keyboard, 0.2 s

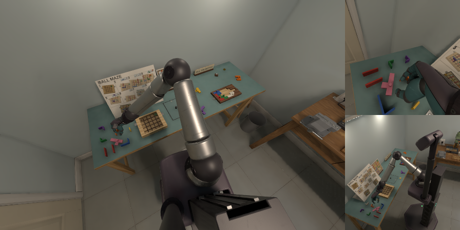R -361 711 317, -16 92 -35, -90 0 43, 13, tips 15 27 125, 15 66 125, 6 43 74, -10 40 66, -22 39 59. Base. Camera 791, 0 84 54, 100 0 0

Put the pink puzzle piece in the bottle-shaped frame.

> a7 f7 s4 q1
